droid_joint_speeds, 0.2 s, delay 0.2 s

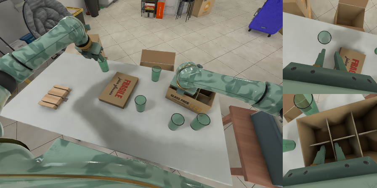R joints 80 24 -92 98 80 -103 -51, 538 -100 861, 40 -14 -91, -32 -95 1, 30. L joints 59 57 -46 96 90 -98 -122, 575 378 940, 38 0 -92, -1 -100 0, 30. Torso joints 307. Base. Head 15 56. Camera 148 19 1331, 55 15 -83, 26 -97 0

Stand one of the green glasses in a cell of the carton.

[0.40, 0.09, 0.10, 0.23, 0.58, -0.38, 0.22, 0.72, 0.20, -0.35, -0.02, -0.63, -0.13, 0.04, -0.29, 0.73, 0.000, 0.000, 0.000, 0.00, 0.00, 0.00]
